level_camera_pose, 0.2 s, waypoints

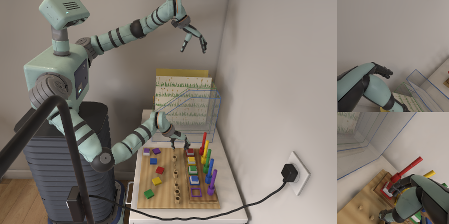R 91 735 829, 6 100 4, 100 -6 0, 41, tips 12 12 105, 20 66 106, 5 67 106. L 128 310 1006, 0 100 0, -100 0 -3, 81, tips 13 10 103, 18 -89 104, 3 -90 105. Camera 799, 3 54 84, 100 -5 0
R523684457506600504600494500041t500500500i500500500m500500500 L532577501500600500400500497081t500500500i500500500m500500500

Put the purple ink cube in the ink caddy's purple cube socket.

R510684458506600503600494499042t500499500
